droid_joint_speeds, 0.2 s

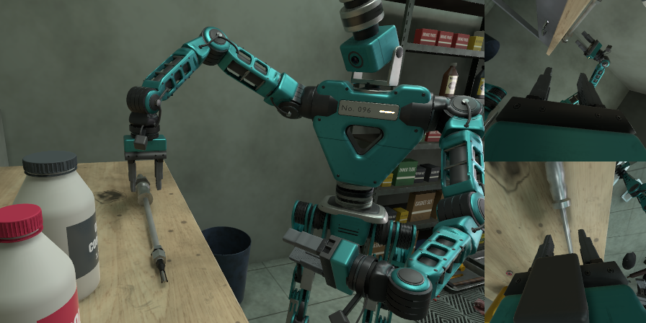R joints -43 135 7 80 -45 60 -47, 466 -470 81, -1 -2 -100, -71 71 0, 50. L joints 51 4 -45 42 125 -82 -157, 503 -75 44, -29 -96 -3, 46 -17 87, 50. Torso joints 215. Camera 1074 44 377, -88 -37 -28, -40 91 6

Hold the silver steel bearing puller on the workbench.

[-0.24, -0.03, 0.02, 0.03, -0.04, -0.24, 0.04, 0.64, 0.01, -0.01, 0.00, -0.02, 0.00, 0.00, -0.01, 0.47, 0.000]
